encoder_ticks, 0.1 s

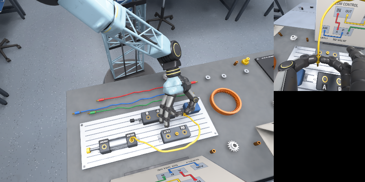R joints 41 79 44 124 9 -65 36, 736 6 131, 80 -4 -60, -4 -100 1, 4, tips 0 -18 160, 30 95 176, 0 10 159, -30 95 176. Torso joints 774. Base. Camera 906 -273 781, -48 18 -86, 37 93 -2
2512,2948,2548,3459,2151,1309,2461,4,0,-18,160,30,95,176,0,10,159,-30,95,176,774,0,0,2048

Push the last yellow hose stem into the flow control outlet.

2569,2961,2518,3436,1973,1386,2474,0,0,3,145,30,95,176,0,-18,139,-30,95,176,774,0,0,2048
